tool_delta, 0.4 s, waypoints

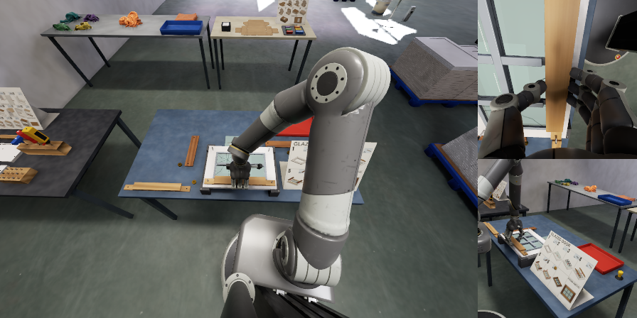R 6 777 372, 0 100 0, -3 0 -100, 39, tips 0 -32 175, 30 30 178, 0 30 178, -30 30 178. Base. Head 11 57. Camera 1681, 0 84 54, 100 0 0

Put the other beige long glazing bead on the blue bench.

R501500469500500500485t500533487i500480494m500481494r500482495 B500500500 E500500
